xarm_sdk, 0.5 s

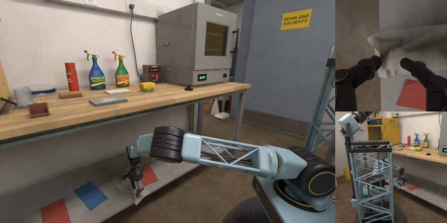R 792 -277 257, 1 -1 -100, 70 -71 1, 33, tips 0 -29 176, 30 124 157, 0 27 178, -30 125 157. Camera 494 541 1053, 11 -95 -30, -99 -11 0
arm.set_servo_cartesian([792.3, -276.8, 256.8, 179.2, 0.1, 44.5])
arm.set_gripper_position(182)
arm.move_thumb(0.0, -28.8, 175.7)
arm.move_index(30.3, 124.2, 157.1)
arm.move_middle(0.0, 27.1, 177.8)
arm.move_ring(-30.3, 124.6, 156.9)

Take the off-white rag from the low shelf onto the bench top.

arm.set_servo_cartesian([852.5, -333.7, 266.7, 179.3, 0.1, 44.5])
arm.set_gripper_position(251)
arm.move_thumb(0.0, -35.6, 175.7)
arm.move_index(30.3, 124.6, 156.8)
arm.move_middle(0.0, 32.4, 177.8)
arm.move_ring(-30.3, 124.3, 157.2)
